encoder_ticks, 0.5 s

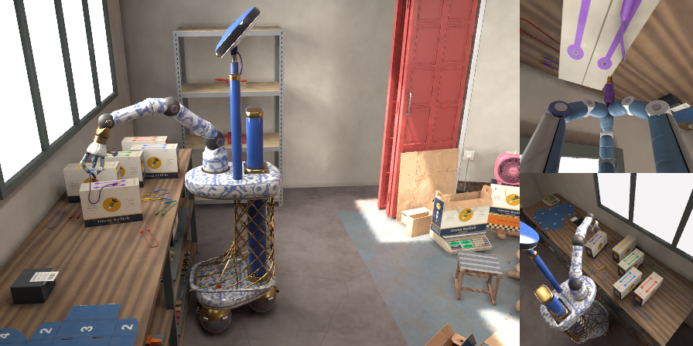R joints -37 42 -4 58 3 54 -62, 623 393 269, 36 24 -90, -13 97 21, 0, tips 0 -6 133, 10 6 133, -5 3 134. Torso joints 572. Base. Camera -38 2438 1039, -6 -93 -36, -100 6 -1
1626,2529,2001,2706,2084,2668,1344,0,0,-6,133,10,6,133,-5,3,134,572,0,0,2048

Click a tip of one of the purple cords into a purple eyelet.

1627,2532,2000,2705,2085,2666,1346,0,0,-1,128,1,1,127,3,-2,126,572,0,0,2048
